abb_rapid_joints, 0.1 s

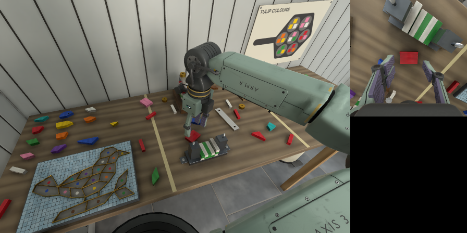R joints 95 109 -78 121 -68 90 -2, 566 -200 65, 0 0 -100, -50 87 0, 62. Torso joints 614. Base. Camera 233 -24 486, 67 -21 -71, -30 -95 0
MoveAbsJ [94.7,108.8,-78.0,120.8,-68.0,90.2,-1.9], vmax, fine, tool0;
g_MoveTo 62.1;
Set_torso [614.3];
Set_base [0.0,0.0,0.0];

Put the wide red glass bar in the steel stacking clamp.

MoveAbsJ [94.7,108.6,-78.2,121.0,-68.3,89.9,-1.9], vmax, fine, tool0;
Set_base [-0.1,-0.1,0.0];
